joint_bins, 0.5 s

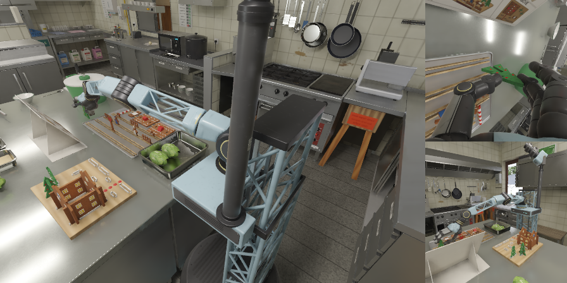R joints -16 77 -39 38 51 31 -15, 1181 86 132, 68 1 -73, 73 1 68, 32, tips 0 1 170, 30 76 178, 0 56 180, -30 76 178. Torso joints 569. Base. Camera -263 559 794, 51 -64 -57, -77 -64 3

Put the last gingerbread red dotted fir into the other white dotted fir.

127 106 122 125 119 153 134 29 128 128 128 128 128 128 128 128 128 128 128 128 127 128 128 128
